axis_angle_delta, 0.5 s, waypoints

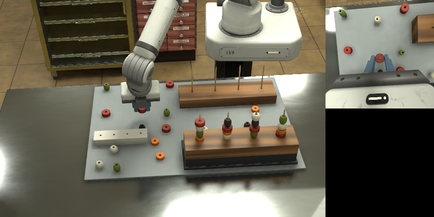R 530 -330 962, -37 -5 -93, -12 99 0, 27. Camera 1651 -162 1930, -75 -7 -65, -6 100 -4

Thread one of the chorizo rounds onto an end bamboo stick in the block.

position: -2.6 11.4 3.6; rotation: 0.10 0.07 0.99 2.4; gripper: 1.7
